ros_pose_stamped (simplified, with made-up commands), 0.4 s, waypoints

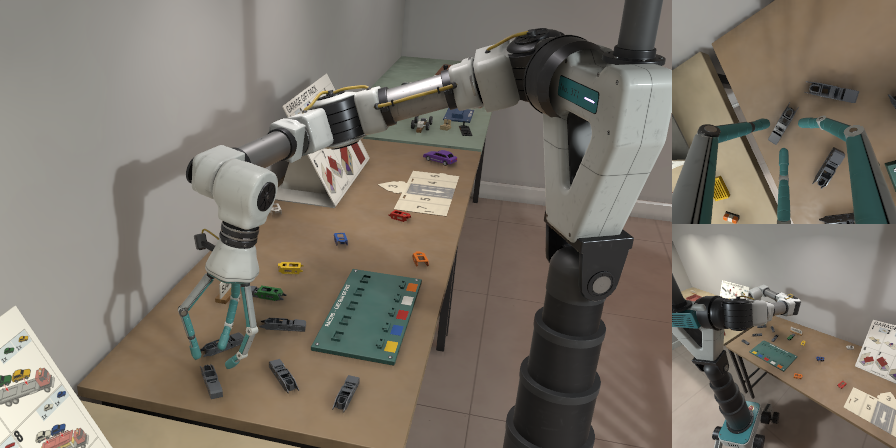R 622 -38 57, 20 5 -98, -97 -16 -21, 50, tips 0 -31 200, 28 16 200, -28 16 200. Base. Camera 641 972 746, -19 -89 -41, -98 19 3
pose: {position: {x: 0.6219, y: -0.0380, z: 0.0569}, orientation: {x: -0.759, y: 0.643, z: -0.060, w: 0.084}}
gripper: {position: 0.0504}
thumb: {thumb_x: 0.0000, thumb_y: -0.0312, thumb_z: 0.1998}
index: {index_x: 0.0277, index_y: 0.0157, index_z: 0.1998}
middle: {middle_x: -0.0276, middle_y: 0.0157, middle_z: 0.1998}
base: {forward: 0.0000, left: 0.0000, turn_left: 0.000}

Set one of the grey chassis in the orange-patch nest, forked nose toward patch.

pose: {position: {x: 0.6310, y: -0.0342, z: 0.0159}, orientation: {x: -0.756, y: 0.654, z: -0.001, w: 0.002}}
gripper: {position: 0.0502}
index: {index_x: 0.0274, index_y: 0.0156, index_z: 0.1994}
middle: {middle_x: -0.0274, middle_y: 0.0155, middle_z: 0.1994}
base: {forward: 0.0000, left: -0.0001, turn_left: 0.000}
